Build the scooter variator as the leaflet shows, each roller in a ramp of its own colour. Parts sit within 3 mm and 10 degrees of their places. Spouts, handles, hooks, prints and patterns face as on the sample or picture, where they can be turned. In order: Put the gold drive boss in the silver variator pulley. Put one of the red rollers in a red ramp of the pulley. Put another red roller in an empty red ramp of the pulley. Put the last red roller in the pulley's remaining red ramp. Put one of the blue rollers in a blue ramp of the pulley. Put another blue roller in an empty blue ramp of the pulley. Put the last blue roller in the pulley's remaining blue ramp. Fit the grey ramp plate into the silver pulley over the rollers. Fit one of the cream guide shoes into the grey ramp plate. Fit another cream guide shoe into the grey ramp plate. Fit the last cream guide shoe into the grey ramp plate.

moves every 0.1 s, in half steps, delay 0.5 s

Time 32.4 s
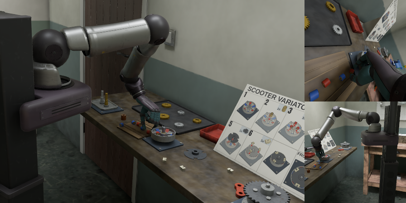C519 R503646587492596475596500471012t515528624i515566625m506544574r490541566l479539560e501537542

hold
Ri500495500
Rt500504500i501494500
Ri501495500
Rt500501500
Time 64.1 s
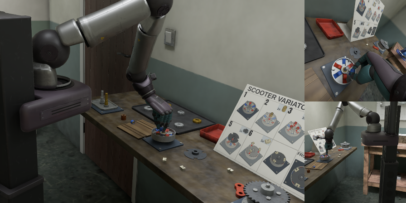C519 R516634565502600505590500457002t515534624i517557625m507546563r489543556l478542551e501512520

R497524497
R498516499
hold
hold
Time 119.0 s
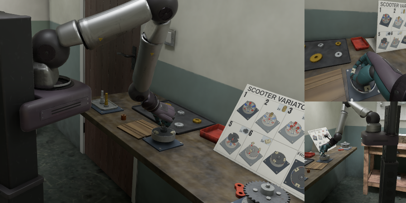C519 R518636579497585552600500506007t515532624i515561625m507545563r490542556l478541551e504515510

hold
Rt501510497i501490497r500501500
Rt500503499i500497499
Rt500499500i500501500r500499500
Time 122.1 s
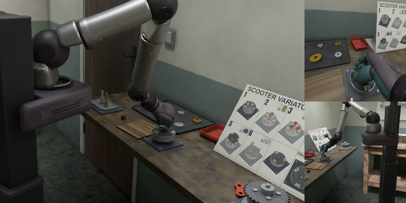C519 R517635579497585552600499506000t515537624i516558624m506543574r490540565l479539560e504515510

Rt498492502i499505501
Rt497492502i499506501
Rt497491503i499507502
Rt496490503
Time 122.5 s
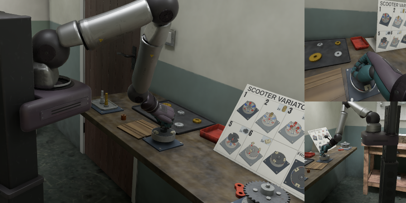C519 R517637579498585552600499506000t517542622i517554624m506543572r491540564l479539557e505517510

Rt495482503i497515502
R496500500t494467500i497529500
R493488502t493462499i499518499
R496470500t497480498i500507499
R497452497t502501500i501499500
R497434490502500501500t503509501
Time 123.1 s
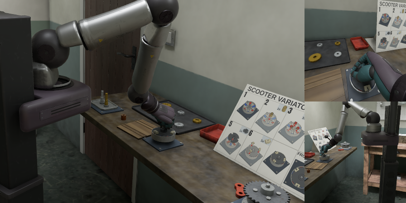C519 R518637579498585552600499506000t518540623i517555625m506543574r490541566l479539560e505517510

R494422481504500501500t502508501i500499500
R488420459506500502500i500499500
R480428435506500500500
R476452421506500500500
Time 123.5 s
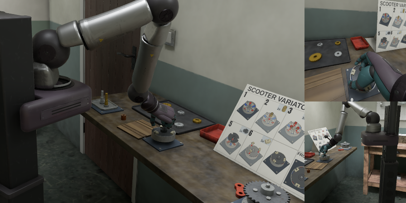C519 R517636579497585552600500506039t512507623i514579625m506543574r490541566l479539560e504515510

R475476418e484482413
R480498433504500501500e497504428
R484508451
R489508472
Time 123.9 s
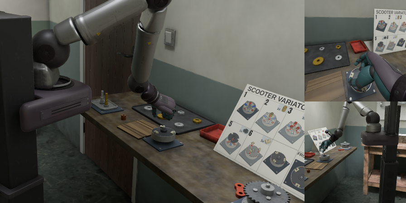C519 R517627578497585553600500506030t515515625i515577625m506543574r490541566l479539560e499505506

hold
hold
hold
hold
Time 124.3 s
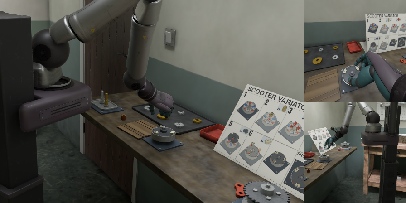C519 R513619565497583555600500505029t515516625i515577625m506543574r490541566l479539560e495500494

hold
hold
hold
hold
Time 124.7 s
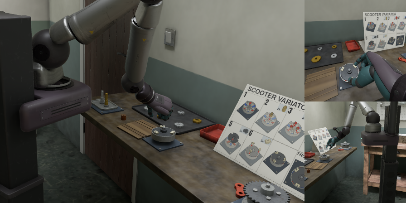C519 R512620561497583556600500505029t515516625i515577625m506543574r490541566l479539560e496501490

hold
hold
hold
hold
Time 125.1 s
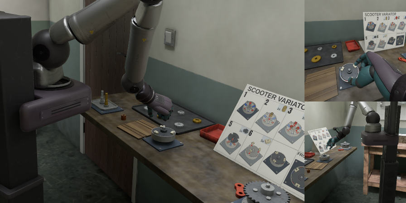C519 R512620561497583556600500505029t515516625i515577625m506543574r490541566l479539560e496501490

hold
hold
hold
hold
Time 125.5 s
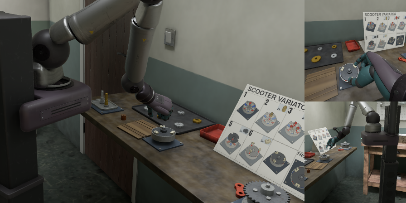C519 R512620561497583556600500505029t515516625i515577625m506543574r490541566l479539560e496501490

done
